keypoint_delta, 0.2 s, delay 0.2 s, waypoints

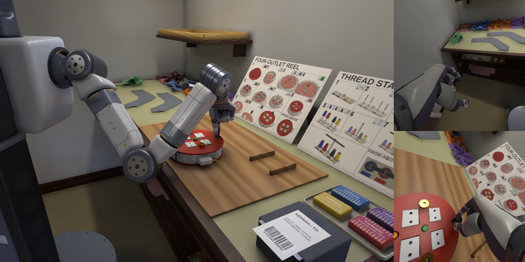R 70 347 822, 0 100 -1, 31 1 95, 5, tips 16 34 124, 16 62 125, 7 45 63, -10 43 56, -22 42 51. L -855 195 1250, 34 93 -16, -39 -2 -92, 27, tips 15 -14 124, 21 -77 125, 6 -34 76, -9 -32 67, -20 -34 61. Base. Camera 1225, 0 39 92, 100 0 0

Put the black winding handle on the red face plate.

R500500499499501498501500507t500496500i500503500m500500500r500500500l500500500 L501500500497499496501500505t499500500i500500500m500500500r500501501l501500501 B500500500
